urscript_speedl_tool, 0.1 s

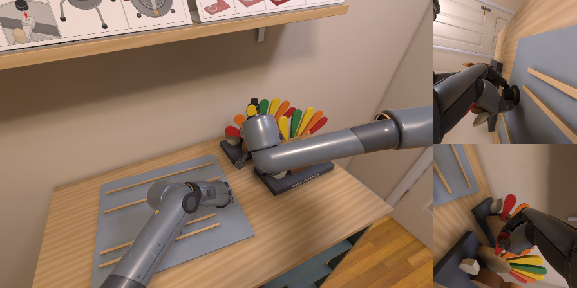R 117 438 511, 51 81 31, -47 -3 88, 6, tips 17 36 124, 25 59 124, 6 58 124, -14 43 57. L -18 557 401, 10 79 61, -99 12 0, 14, tips 17 -25 124, 25 -68 125, 6 -44 75, -13 -40 67. Camera 592, -3 64 77, 100 5 0

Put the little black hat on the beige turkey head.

speedl(in_tool([-0.001, -0.001, 0.001, 0.00, 0.00, 0.00]), a=5) # right
rq_move(228) # right
set_thumb([0.000, -0.016, 0.001]) # right
set_index([0.000, 0.010, 0.001]) # right
set_middle([0.000, 0.011, 0.000]) # right
set_ring([0.000, 0.000, 0.000]) # right
speedl(in_tool([0.000, 0.001, 0.000, 0.00, 0.00, 0.00]), a=5) # left
rq_move(255) # left
set_thumb([0.000, 0.000, 0.000]) # left
set_index([0.000, 0.000, 0.000]) # left
set_middle([0.000, 0.000, 0.000]) # left
set_ring([0.000, 0.000, 0.000]) # left
